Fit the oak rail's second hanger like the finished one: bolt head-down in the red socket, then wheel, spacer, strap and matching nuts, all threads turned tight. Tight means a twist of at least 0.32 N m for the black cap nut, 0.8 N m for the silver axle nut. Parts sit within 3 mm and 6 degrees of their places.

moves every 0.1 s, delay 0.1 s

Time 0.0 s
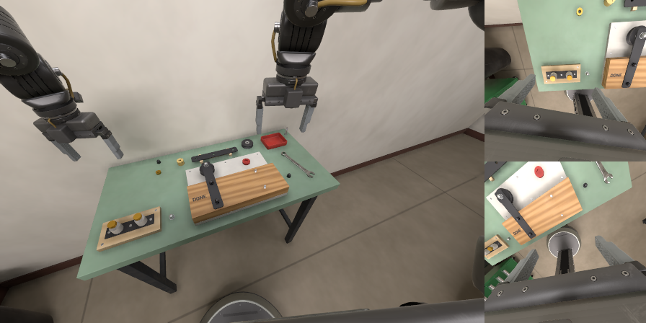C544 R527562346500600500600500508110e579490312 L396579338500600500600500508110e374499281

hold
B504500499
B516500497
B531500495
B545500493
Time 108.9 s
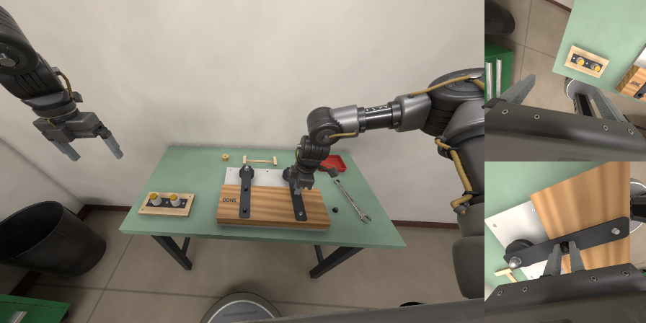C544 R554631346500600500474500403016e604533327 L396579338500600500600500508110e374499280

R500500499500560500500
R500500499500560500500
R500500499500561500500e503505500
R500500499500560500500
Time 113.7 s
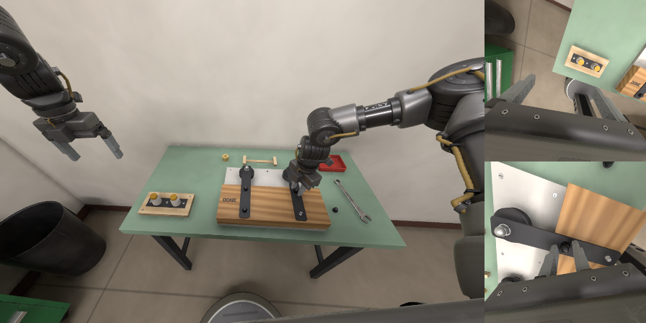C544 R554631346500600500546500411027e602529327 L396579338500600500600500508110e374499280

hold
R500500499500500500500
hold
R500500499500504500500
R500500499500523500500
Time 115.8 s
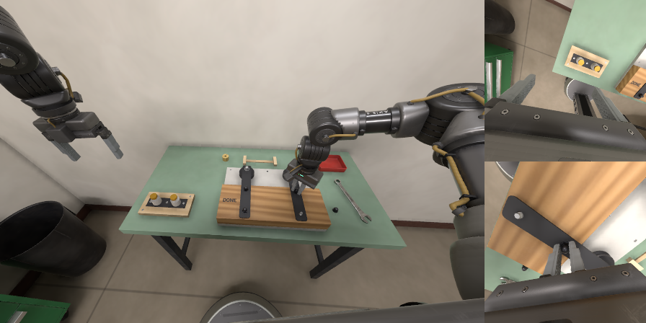C544 R554631346500600500434500575016e606539327 L396579338500600500600500508110e374499280

R501500499500558500500
R501500499500557500500
R501500499500557500500e500502500
R501500499499559500500e498494500
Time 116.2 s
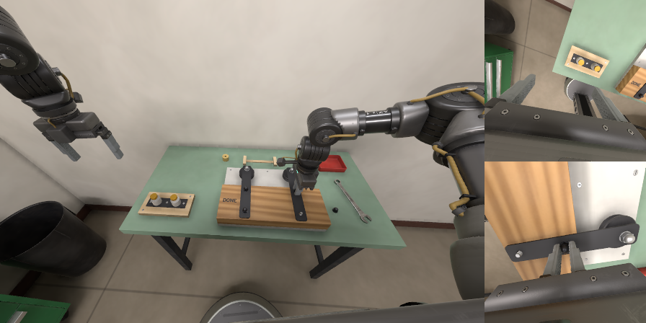C544 R554632346500600500511500599016e606539326 L396579338500600500600500508110e374499280

R501500499499554500500
R501500499500535500500
R500500499500514500500
hold
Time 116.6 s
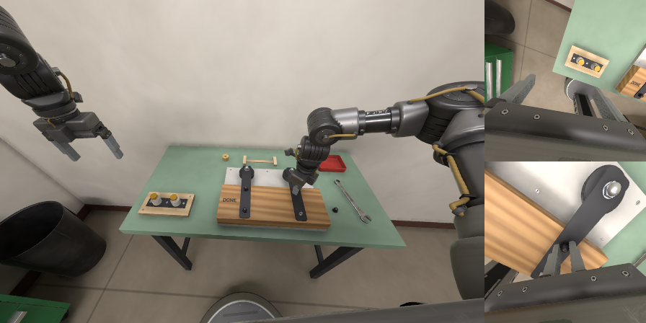C544 R554632346500600500572500570017e606538327 L396579338500600500600500508110e374499280

hold
R500500500500502500513
hold
hold
hold
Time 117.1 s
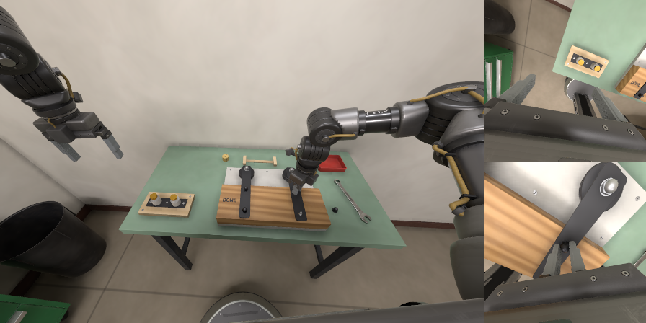C544 R554632346500600500573500568017e606538327 L396579338500600500600500508110e374499280

R500499500
R500492500
R500485499500500500503
R503484499500497500500e503486496
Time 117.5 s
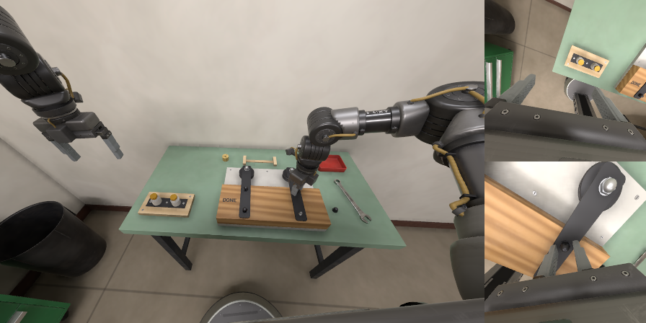C544 R554631346500600500574500567030e606538327 L396579338500600500600500508110e374499280

R508487498500490500500
R523492494500474500500
R539498489500459500500
R551500486500449500500
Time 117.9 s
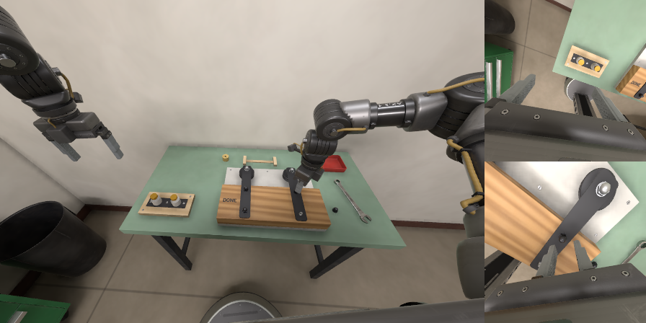C544 R558625345500600500561500579033e611533324 L396579338500600500600500508110e374499280

R555500485500446500500e542498468
R556499485500445500500e542498464
R553501485500446500500e538501464
R544507487500453500500
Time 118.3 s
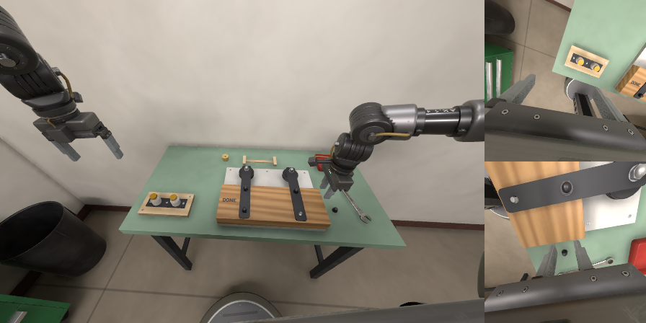C544 R577625340499600500500500600033e628533310 L396579338500600500600500508110e374499280

R532515491500463499500
R518523496500478499500
R506527499500491500500
R501521500
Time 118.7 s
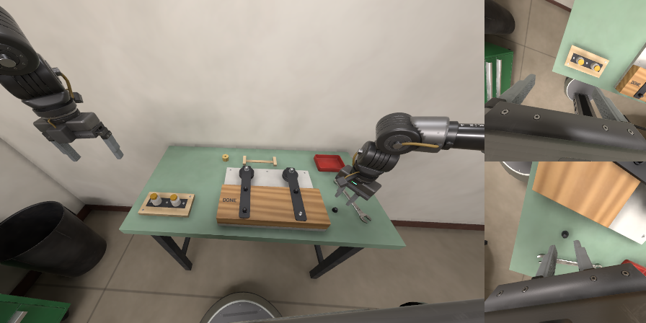C544 R594631336500600500441500581033e638537302 L396579338500600500600500508110e374499281

R500512500
hold
hold
hold
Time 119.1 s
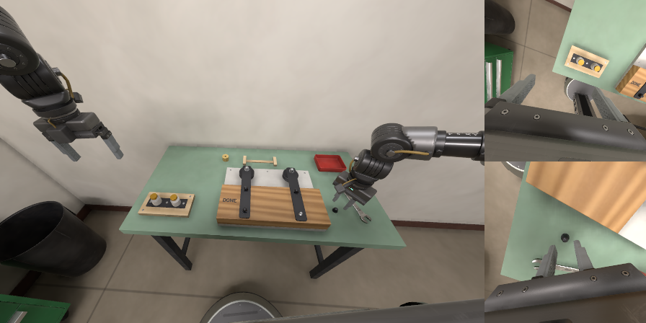C544 R595637336499600500439500580033e638541302 L396579338500600500600500508110e374499280

hold
R500501500500495499500
R500503500500489499500
R500511500500482500500
